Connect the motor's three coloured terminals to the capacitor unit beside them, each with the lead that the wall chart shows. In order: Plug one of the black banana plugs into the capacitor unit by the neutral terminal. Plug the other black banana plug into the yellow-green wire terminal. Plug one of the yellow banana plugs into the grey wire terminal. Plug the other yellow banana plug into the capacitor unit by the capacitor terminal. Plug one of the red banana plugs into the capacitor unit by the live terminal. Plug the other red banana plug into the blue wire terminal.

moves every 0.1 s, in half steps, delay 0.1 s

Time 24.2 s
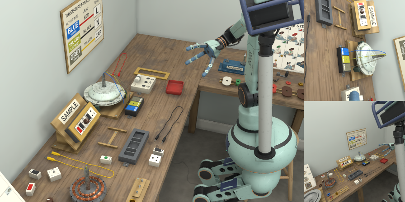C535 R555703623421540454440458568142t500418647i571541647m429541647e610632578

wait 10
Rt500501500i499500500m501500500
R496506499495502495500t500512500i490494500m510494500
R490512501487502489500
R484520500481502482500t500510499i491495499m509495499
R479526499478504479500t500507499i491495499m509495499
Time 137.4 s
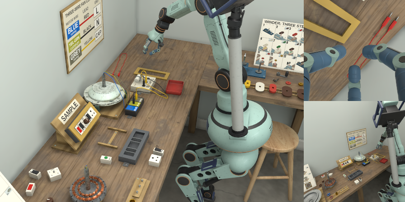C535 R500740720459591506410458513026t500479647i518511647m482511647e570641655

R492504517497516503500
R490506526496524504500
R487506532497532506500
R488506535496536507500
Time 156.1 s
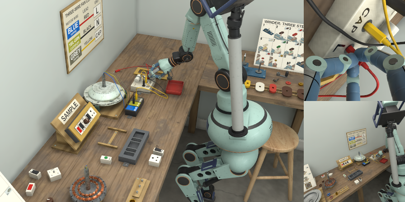C535 R506766694424565509436424506000t500498642i509503646m491502646e566645660

R500500500
R500504500t500516488i469485474
Rt500509493i477489482m523489482
Rt500493501i494499495m506499495
Rt500483504i507507500m492507500
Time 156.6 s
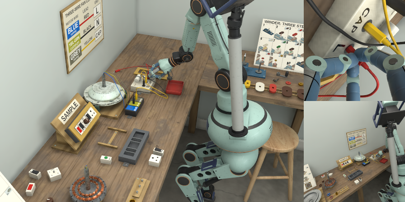C535 R506766694424564509436424506000t500497642i509503646m491502646e566645660

R500504500t500483504i509508501m490509501
Ri510509502m490510502
Rt500493502i506505502m494505502
R500502500t500493503i502501501m499501501
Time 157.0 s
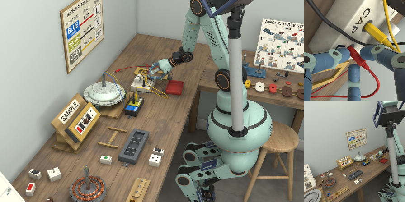C535 R505766694424564509436424506023t500484644i518511646m482511646e566645660

Rt500492503
Rt500491504i499499500
Rt500491504
Rt500490504
Rt500489504
R504504498t500488504
R521494498t500487504
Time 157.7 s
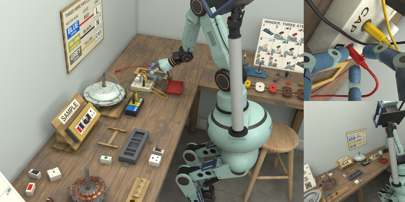C535 R505766694424564509436423506024t500483645i518511647m482511647e566645660

R541482494499500499500t500487504
R551464492493504499500t500489503
R551448492486508501500
R538440494476514500500t500505499
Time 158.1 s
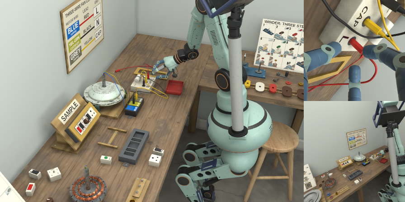C535 R515759693424565508436424512032t500470649i518511647m482511647e574639653

R527434497469518499500t500508498
R521430498466520499500t500508498
R520432496469520499500t500504498
R514436499467520497500
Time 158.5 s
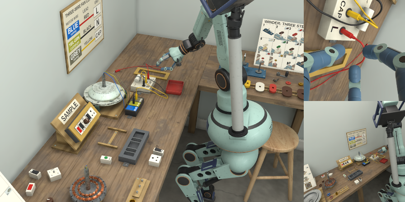C535 R520744692426567504440430538027t500478647i518511647m482511647e584633639

R507448504467520497500
R496460510467522497500
R485470516467522497500
R476484524467522497500
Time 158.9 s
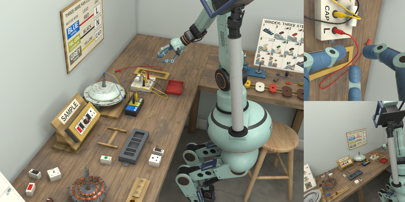C535 R520734694427569499446444563026t500479646i518511647m482511647e586632634

R468496530467522497500
R463502532467522497500
R462504533467522497500
R462502533469522496500
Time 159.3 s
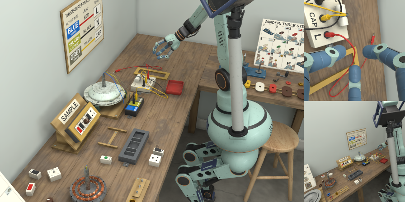C535 R512734701428570494457463583026t500479646i518511647m482511647e582634643

R462502533470522494500
R462504533470522494500
R462504533469522496500
R462504533469522496500
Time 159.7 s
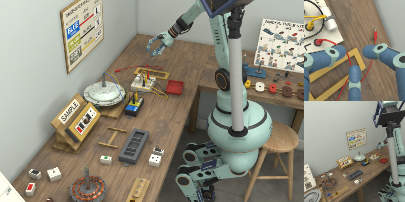C535 R504735708430571489471486595026t500479646i518511647m482511647e577638652

R462502533470524494500
R463502532471524493500
R461502532471522493500
R462504533470522492500
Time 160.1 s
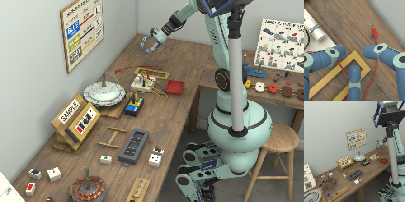C535 R495735714432571484487510599026t500479646i518511647m482511647e571643660

R462504533470524492500
R462502533470524492500
R462502533471524493500
R462504533471524493500
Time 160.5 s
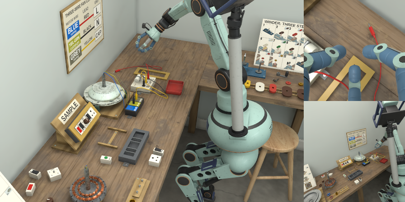C535 R487736722434572479506533594026t500479646i518511647m482511647e566649669

R462504533471522490500
R462504533471522490500
R463504532471524490500
R465508530471524490500
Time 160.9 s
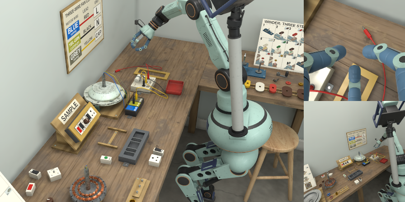C535 R478737728436572474525552582026t500479646i518511647m482511647e561657677

R466514529474522490500
R473528524474522490500
R477542520473522489500
R484554515473522489500
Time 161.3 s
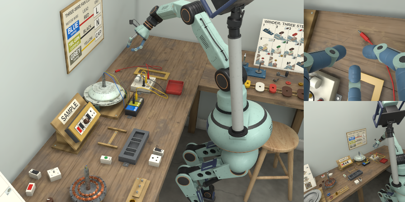C535 R472743734437572469542564564026t500479646i518511647m482511647e556668685

R488562511475522488500
R492568509477522490500
R493568507477520490500
R495556506481516491500
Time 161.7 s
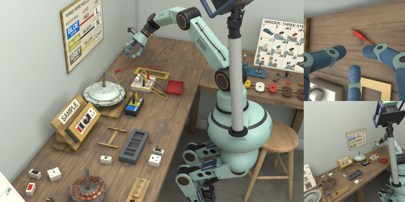C535 R470757736439571466556570544026t500479646i518511647m482511647e553678691

R497542503487512494500
R499520501493506496500
hold
hold
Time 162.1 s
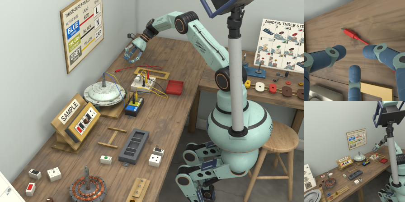C535 R469763736439571464561571536026t500479646i518511647m482511647e552683693

R485508492500496503500
R471520482497490506500
R459528477495488509500
R453530474495488509500
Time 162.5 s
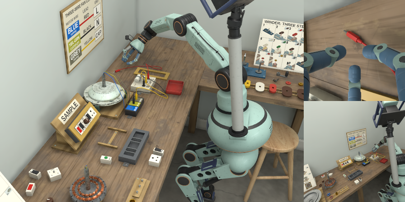C535 R464766732439568459556574538026t500479646i518511647m482511647e549689694

R458532475495488509500
R462536476495488509500
R477534487
R490530493499498501500
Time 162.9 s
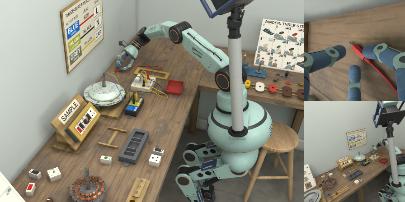C535 R456773728439563452550577539026t500479646i518511647m482511647e544700695

R496526496
R497524497
R497522497t500505500i496500500m504500500
Ri496502501m504502501
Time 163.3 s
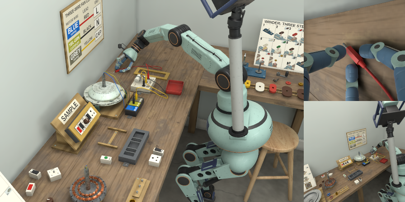C535 R456776727439563452549578540021t500480646i517504645m483504645e544703696

Rm504504502
Rt500505500i497504502m504504502
Ri497504502m504504502
Rt500505500i497504502m504504501
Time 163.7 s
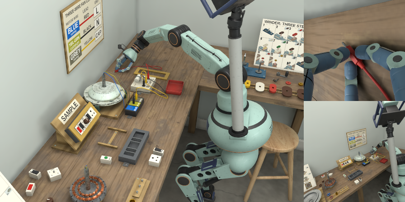C535 R456777727439563452549578540010t500486646i513502645m487501645e544703696

Rt500505500i501506502m500506501
Rt500503500
Rt500509495i487499494m514498494
hold
Rt500503497i492501498m508501498
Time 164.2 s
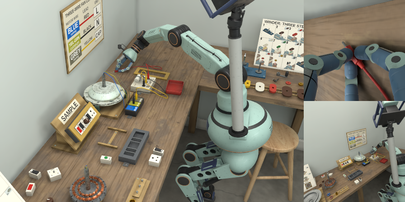C535 R455777727439563452549578539006t500489646i512501644m489501645e544703696

Rt500503498
hold
Ri494502498
hold
R500506500
R500494500
R500480500
R503462503i492500497m508499497
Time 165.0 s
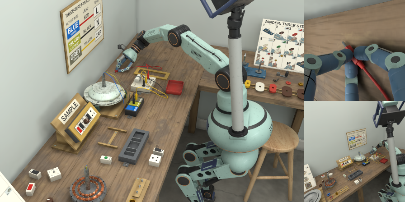C535 R455776727439563452549578539004t500491645i511502645m490502645e544701695

R509450508t500503499m507499497
R512452508i492498497m509498496
R510456509t500504498i491498496m509497495
R506476505t500504498i490497495m510497494
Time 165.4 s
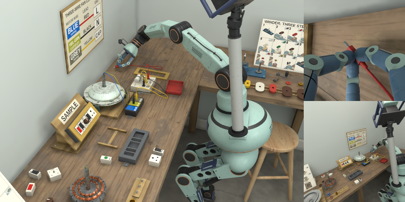C535 R457766728439563452549578539002t500493644i510503645m491503645e546695695

Rt500505497i489496494m512496493
R500500500t500505497i488496494
Rt500499500i495500498m505500498
Rt500497502i498502500m503501500
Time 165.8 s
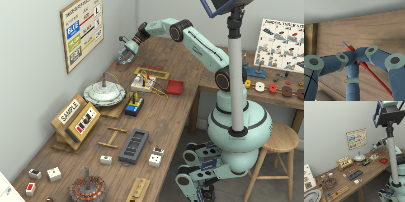C535 R458764729439563452549578539002t500494644i510503645m491502645e546695695

hold
Rt500501500i495500498m506499498
Rt500511493i483492489m518492488
Rt500512493i481491488m519491487
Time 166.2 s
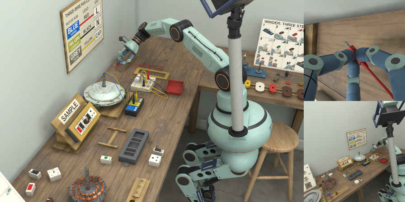C535 R458764729439563452549578539003t500492645i510504645m491503646e546695695

Rt500511494
Rt500506497i485495492m515494491
Rt500512493i478491486m522490485
R501494499501500501500i477490485m523490484
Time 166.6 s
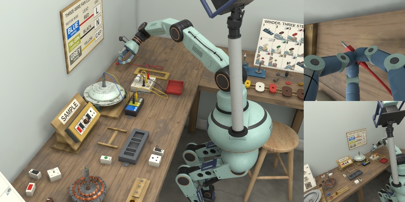C535 R458764729439563452549578539001t500495643i510503645m491502645e546695695

R508472491507498504500t500513492i477490484m524489483
R515446481513494504500t500513492i476489483m525489482
R521420471520490505500t500514491i475489482m526489481
R525406466523488507500i474489481m527488480
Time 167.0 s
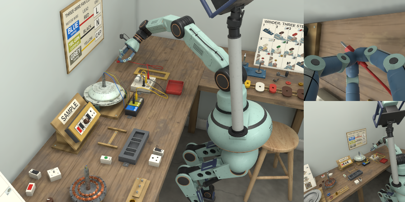C535 R460756726439565455546576546000t500495643i510502645m491502645e549681689

R527396465527488509500t500515490i473488480m527488479
R528396463529488507500t500516489i472488479m528487478
R529398459527486506500i472487478m529487477
R527404455527486506500t500517488i471487476m530486475
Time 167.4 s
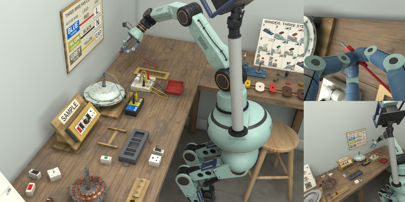C535 R466734719438569463537567565000t500496643i510502645m491502645e556659675

R530412446530484506500t500518487i470486475
R535422435533482505500m531486474
R537442426533482505500
R537460420533482505500
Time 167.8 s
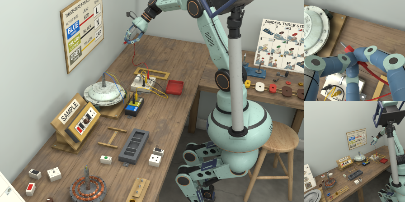C535 R473716706438574473525551583000t500496643i510502645m491502645e567643657

R538478416534482504500
R538492407536482502500
R539504403534482501500
R538512402533482503500
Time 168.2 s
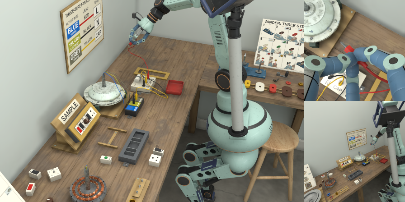C535 R482712687438577486512528595000t500496642i510502645m491502645e581634637

R539518400534482501500
R540520399534482498500
R540518399534480498500
R539518403532482497500
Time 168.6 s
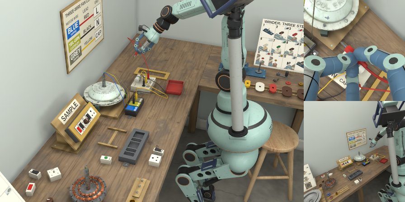C535 R491716666438578498499502600000t500496642i510502645m491502645e599630625

R535518413528484496500
R531518421527484497500
R525518431525486496500
R520520440524488497500
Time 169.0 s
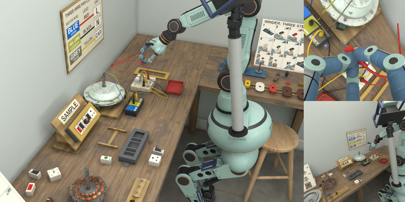C535 R499720647439579508486480597000t500496642i510502645m491502645e613630627

R514522445522488496500
R510530450522486496500
R505540450528486496500
R499550453531484496500
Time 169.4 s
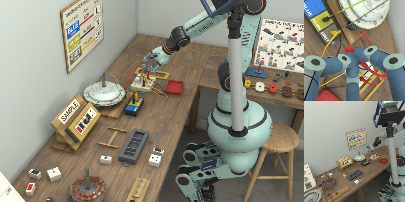C535 R502726636440578516476464590000t500496642i510502645m491502645e611631635

R488562460532482494500
R483570468531482493500
R477574471532482494500
R472572475531484493500
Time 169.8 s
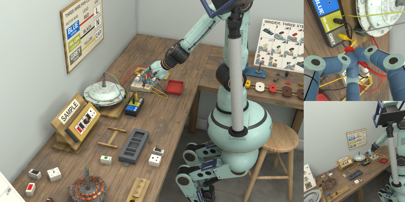C535 R500740627441576527463445575000t500496642i510502645m491502645e590631633

R462564474529484491500
R453554474526486492500
R448544474526486492500
R448536474524488492500
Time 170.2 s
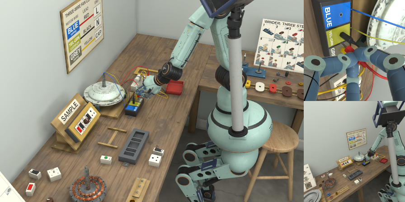C535 R491754622442573537451433556000t500496642i510502645m491502645e567638624

R452526478518492495500
R467518486511494497500
R487508494
hold
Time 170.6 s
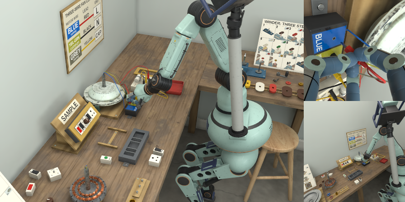C535 R482759618443571542445429545000t500496642i510502645m491502645e558643619

hold
R500500500
R501502501501500501500
R506506500503502506500
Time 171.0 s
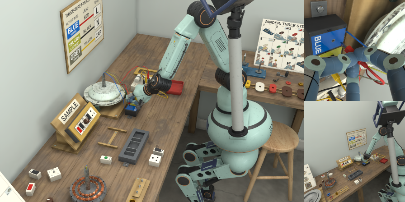C535 R482759618443570542446429545000t500496642i510502645m491502645e558643619

R510510498503502508500
R511512499505502510500
R508512500503502508500
R506512500
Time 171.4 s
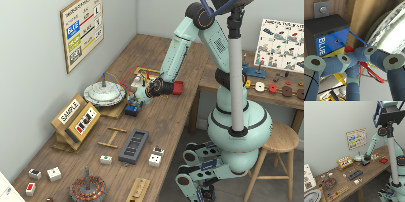C535 R484761618439566545451425543000t500496642i510502645m491502645e556644617

R501514499
R500516500
R500518500m531485474
R501520499
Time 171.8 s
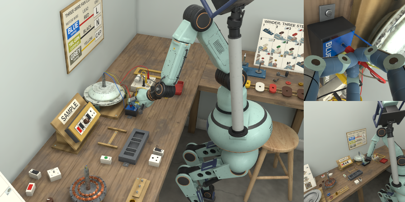C535 R485764618439565545452424544000t500497642i510502645m491503645e553646615

R501522499
R500526500
R500524500t500515489
R500516500
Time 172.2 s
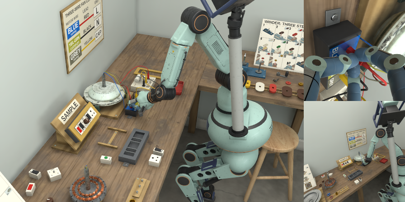C535 R485766618438564546452423543000t500499641i510504645m492504646e551648614

R499512501
R497506503
R497504503
R499504501
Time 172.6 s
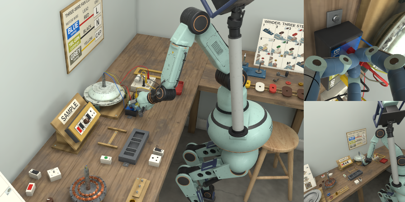C535 R485766618438564546452424543000t500498641i510503645m492504645e551648614

hold
hold
R499500501
R499496501
R499496501
